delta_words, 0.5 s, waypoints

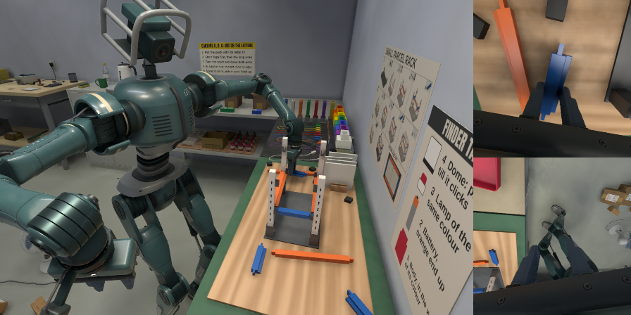R -229 407 325, -8 94 34, -99 -5 -10, 41. L 232 593 1038, 0 100 0, -50 0 -87, 26. Base. Camera 645, -1 45 89, 100 3 0

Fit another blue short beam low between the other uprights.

R right 0 L left 35 up 175 near 42 close 25 B500500500
